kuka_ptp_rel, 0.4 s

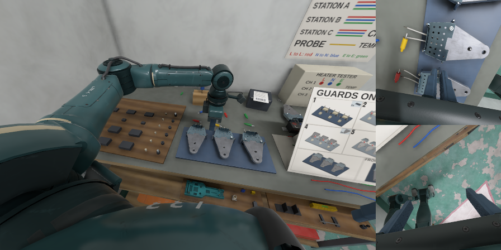R joints 67 77 -59 127 91 -100 48, 346 -320 109, 0 0 -100, 0 -100 0, 110. L joints 92 35 -92 96 91 -89 -10, 480 138 85, 1 0 -100, -95 -32 -1, 8. Torso joints 363. Base. Head 29 43. Camera 102 40 446, 64 36 -68, 49 -87 0

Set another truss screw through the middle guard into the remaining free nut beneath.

R: PTP_REL {A1 -0.07, A2 0.06, A3 -0.02, A4 -0.04, A5 -0.03, A6 0.09, A7 -0.10}
L: PTP_REL {A1 -1.60, A2 -4.20, A3 -0.23, A4 -2.41, A5 -1.32, A6 1.17, A7 2.36}
L: GRIP(0.0)
